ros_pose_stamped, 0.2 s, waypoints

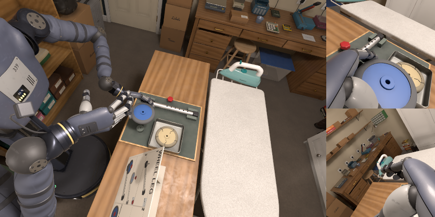R 440 -60 491, -2 96 -27, 100 4 7, 96, tips 15 -12 123, 21 106 124, 4 106 125, -13 107 122, -28 104 102. L 514 118 130, 49 -63 -61, -79 -61 0, 96, tips 15 17 121, 22 -115 119, 4 -114 121, -13 -108 121, -28 -105 102. Camera 576 -346 888, 5 55 -83, 99 8 11
right_pose: {position: {x: 0.4399, y: -0.0602, z: 0.4905}, orientation: {x: -0.537, y: -0.588, z: -0.438, w: 0.418}}
right_gripper: {position: 0.0960}
right_thumb: {thumb_x: 0.0149, thumb_y: -0.0120, thumb_z: 0.1231}
right_index: {index_x: 0.0211, index_y: 0.1056, index_z: 0.1242}
right_middle: {middle_x: 0.0039, middle_y: 0.1063, middle_z: 0.1253}
right_ring: {ring_x: -0.0125, ring_y: 0.1067, ring_z: 0.1216}
right_little: {little_x: -0.0281, little_y: 0.1043, little_z: 0.1022}
left_pose: {position: {x: 0.5142, y: 0.1179, z: 0.1304}, orientation: {x: 0.805, y: -0.395, z: 0.397, w: 0.195}}
left_gripper: {position: 0.0960}
left_thumb: {thumb_x: 0.0147, thumb_y: 0.0172, thumb_z: 0.1206}
left_index: {index_x: 0.0216, index_y: -0.1149, index_z: 0.1192}
left_middle: {middle_x: 0.0041, middle_y: -0.1137, middle_z: 0.1213}
left_ring: {ring_x: -0.0130, ring_y: -0.1080, ring_z: 0.1213}
left_little: {little_x: -0.0278, little_y: -0.1054, little_z: 0.1015}

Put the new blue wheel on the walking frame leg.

right_pose: {position: {x: 0.4396, y: -0.0595, z: 0.4911}, orientation: {x: -0.536, y: -0.588, z: -0.437, w: 0.418}}
left_pose: {position: {x: 0.5267, y: 0.2096, z: 0.1304}, orientation: {x: 0.790, y: -0.424, z: 0.389, w: 0.210}}
left_thumb: {thumb_x: 0.0142, thumb_y: -0.0104, thumb_z: 0.1246}
left_index: {index_x: 0.0197, index_y: -0.0900, index_z: 0.1262}
left_middle: {middle_x: 0.0050, middle_y: -0.0947, middle_z: 0.1242}
left_ring: {ring_x: -0.0125, ring_y: -0.1071, ring_z: 0.1213}
left_little: {little_x: -0.0278, little_y: -0.1054, little_z: 0.1018}
